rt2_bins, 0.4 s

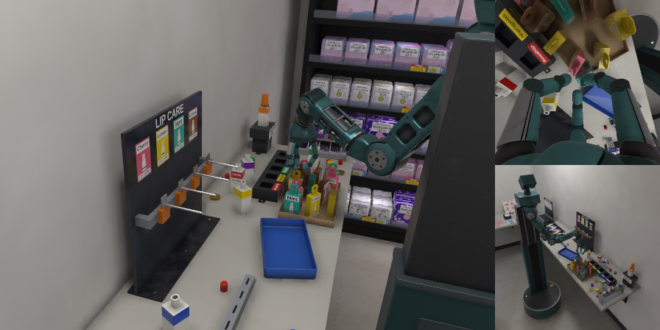R 361 395 174, 0 0 -100, -90 -44 0, 24, tips 0 -20 152, 18 10 152, -17 10 152. Base. Camera -856 243 708, 88 24 -41, 28 -96 5

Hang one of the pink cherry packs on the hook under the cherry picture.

0 128 128 115 128 128 128 214 128 128 128 128 128 128 128 128 128 128 128 128
